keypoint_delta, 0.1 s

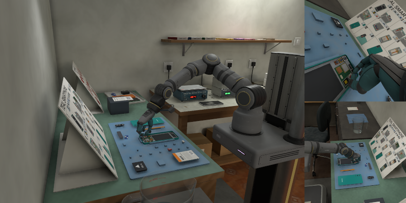R -29 436 887, -3 100 -2, -80 -4 -60, 0, tips 15 31 91, 16 47 92, 5 37 62. Base. Camera 452, 0 30 95, 100 -1 0

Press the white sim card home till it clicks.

R500502500501500500500500500t500503500i500496500m500500500 B500500500
